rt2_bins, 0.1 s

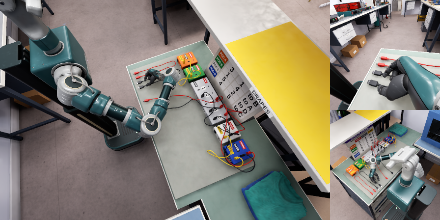R 363 -23 874, -67 1 -75, 1 100 0, 13, tips 15 27 124, 15 67 126, 6 43 74, -10 41 66, -22 39 60. Base. Camera 324 -592 1723, 9 37 -92, 93 -35 -5

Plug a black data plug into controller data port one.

0 122 129 123 128 128 126 219 128 128 128 128 128 128 128 128 128 128 128 128 128 128 128 128 128 128
